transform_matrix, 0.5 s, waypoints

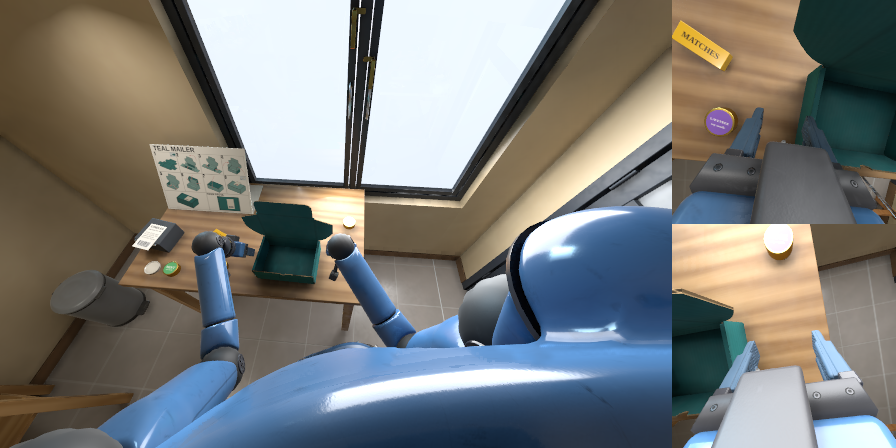R 471 -166 110, 39 -17 -91, -41 -91 -1, 76. L 587 190 105, 35 -16 -92, -41 -91 0, 57. Base. Camera 98 -23 862, 55 -17 -82, -30 -95 0
right matrix: 0.828 -0.405 0.387 0.471 -0.370 -0.914 -0.166 -0.166 0.421 -0.006 -0.907 0.110; gripper: 0.076
left matrix: 0.842 -0.406 0.354 0.587 -0.372 -0.914 -0.162 0.190 0.390 0.005 -0.921 0.105; gripper: 0.057
base: 0.000 0.000 0.000

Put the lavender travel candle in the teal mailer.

right matrix: 0.846 -0.403 0.349 0.529 -0.371 -0.915 -0.158 -0.233 0.383 0.004 -0.924 0.099
left matrix: 0.861 -0.407 0.304 0.594 -0.384 -0.913 -0.135 0.245 0.333 0.000 -0.943 0.087; gripper: 0.076
